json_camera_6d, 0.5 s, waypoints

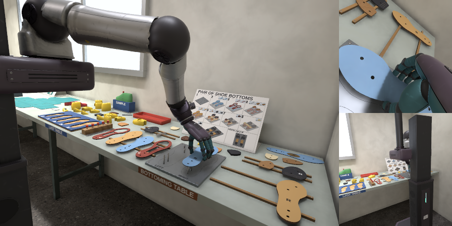R 122 163 768, -3 96 27, 84 17 -52, 51, tips 15 13 124, 21 81 126, 4 78 126, -13 79 121, -28 90 109. Base. Camera 378, 7 -97 -23
{"arm": {"position": [0.122, 0.163, 0.768], "rotation": [0.546, -0.206, 0.812, 0.837, 0.172, -0.520], "gripper": 0.051, "thumb": [0.015, 0.013, 0.124], "index": [0.021, 0.081, 0.126], "middle": [0.004, 0.078, 0.126], "ring": [-0.013, 0.079, 0.121], "little": [-0.028, 0.090, 0.109]}, "base": [0.000, 0.000, 0.000]}

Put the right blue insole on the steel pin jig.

{"arm": {"position": [0.122, 0.172, 0.770], "rotation": [0.544, -0.165, 0.822, 0.837, 0.169, -0.520], "gripper": 0.037, "thumb": [0.016, 0.027, 0.123], "index": [0.021, 0.073, 0.125], "middle": [0.004, 0.074, 0.125], "ring": [-0.012, 0.077, 0.122], "little": [-0.028, 0.090, 0.109]}, "base": [0.000, 0.000, 0.000]}
